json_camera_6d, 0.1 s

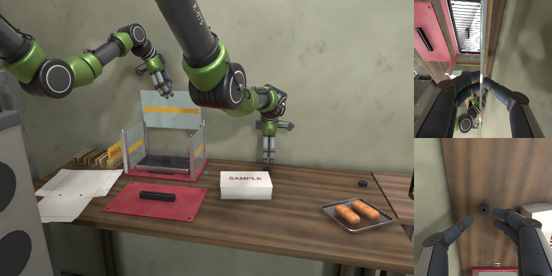R 219 64 1101, 2 95 32, -14 32 -94, 34, tips 0 -26 145, 12 25 146, -12 25 147. L -140 -166 1132, 42 89 18, 29 -32 90, 0, tips 0 6 144, 12 -8 146, -12 -8 146. Base. Camera 488, -2 -94 -33
{"right": {"position": [0.219, 0.064, 1.101], "rotation": [0.990, 0.022, -0.137, -0.137, 0.323, -0.936], "gripper": 0.034, "thumb": [0.000, -0.026, 0.145], "index": [0.012, 0.025, 0.146], "middle": [-0.012, 0.025, 0.147]}, "left": {"position": [-0.140, -0.166, 1.132], "rotation": [-0.861, 0.327, 0.390, 0.287, -0.321, 0.902], "gripper": 0.000, "thumb": [0.000, 0.006, 0.144], "index": [0.012, -0.008, 0.146], "middle": [-0.012, -0.008, 0.146]}, "base": [0.000, 0.000, 0.000]}

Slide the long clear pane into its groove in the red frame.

{"right": {"position": [0.219, 0.064, 1.101], "rotation": [0.990, 0.022, -0.137, -0.137, 0.323, -0.936], "gripper": 0.034, "thumb": [0.000, -0.026, 0.145], "index": [0.012, 0.025, 0.146], "middle": [-0.012, 0.025, 0.146]}, "left": {"position": [-0.138, -0.130, 1.148], "rotation": [-0.859, 0.323, 0.396, 0.287, -0.337, 0.897], "gripper": 0.000, "thumb": [0.000, -0.020, 0.128], "index": [0.012, 0.017, 0.131], "middle": [-0.012, 0.017, 0.131]}, "base": [0.000, 0.000, 0.000]}
